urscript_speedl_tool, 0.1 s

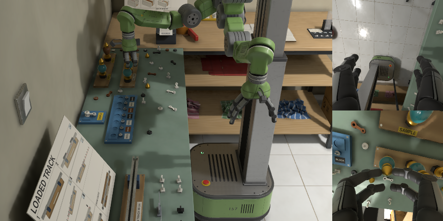R -181 916 1773, 0 100 1, -23 -1 97, 18, tips 18 -18 130, 18 16 130, -18 12 128, -18 -14 129. L 295 807 1162, 0 100 0, -100 0 -7, 126, tips 18 74 147, 18 -74 147, -18 -74 147, -18 74 147. Base. Camera 1016, 0 56 83, 100 1 0

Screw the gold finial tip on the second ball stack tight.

speedl(in_tool([0.000, -0.043, 0.005, 0.00, -0.02, 2.20]), a=5) # right
rq_move(249) # right
set_thumb([0.000, 0.000, 0.000]) # right
set_index([0.000, 0.000, 0.000]) # right
set_middle([0.000, 0.000, 0.000]) # right
set_ring([0.000, 0.000, 0.000]) # right
speedl(in_tool([0.000, 0.000, 0.000, 0.00, 0.00, 0.00]), a=5) # left
rq_move(0) # left
set_thumb([0.000, 0.000, 0.000]) # left
set_index([0.000, 0.000, 0.000]) # left
set_middle([0.000, 0.000, 0.000]) # left
set_ring([0.000, 0.000, 0.000]) # left
set_base([0.000, 0.000, 0.00])
